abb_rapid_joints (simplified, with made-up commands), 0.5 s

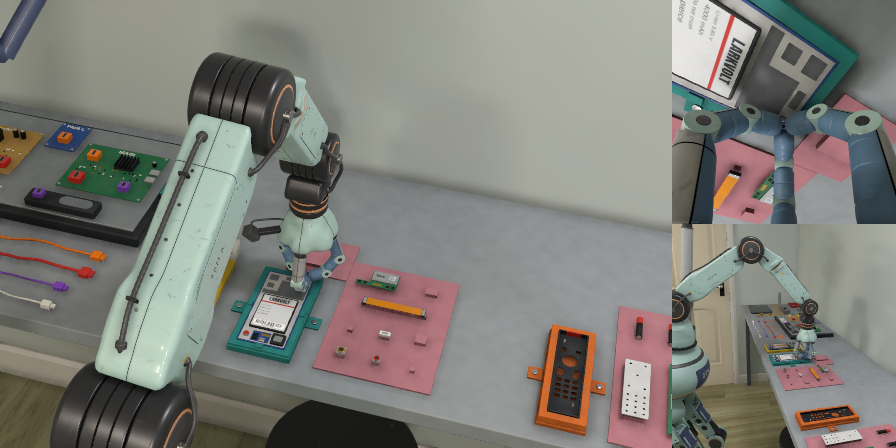R joints -14 41 91 -3 41 -2, 523 135 871, 0 0 -100, 95 31 0, 5, tips 0 -11 133, 9 5 133, -9 5 133. Torso joints 290. Base. Camera -501 -532 1989, 66 40 -63, 54 -84 4
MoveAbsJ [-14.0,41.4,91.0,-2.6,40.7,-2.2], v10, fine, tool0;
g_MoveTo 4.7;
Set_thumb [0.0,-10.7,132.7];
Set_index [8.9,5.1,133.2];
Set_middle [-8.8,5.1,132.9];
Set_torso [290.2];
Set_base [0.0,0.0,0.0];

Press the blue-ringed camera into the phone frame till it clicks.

MoveAbsJ [-14.0,42.6,90.7,-2.6,39.9,-2.1], v20, fine, tool0;
g_MoveTo 0.0;
Set_thumb [0.0,-6.5,129.9];
Set_index [0.9,1.2,127.1];
Set_middle [-1.9,1.2,127.6];
